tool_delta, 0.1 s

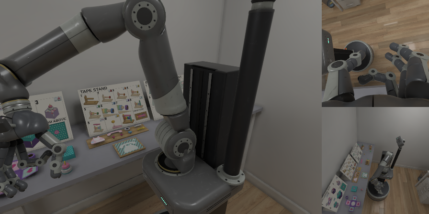R -325 341 346, 31 86 -41, -92 17 -34, 56, tips 0 -41 176, 30 47 178, 0 38 178, -30 -25 119. Base. Camera 583, 0 39 92, 100 1 0

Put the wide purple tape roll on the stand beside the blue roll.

R466515488484484507499t500500500i500500500m500500500r500500500 B500500500
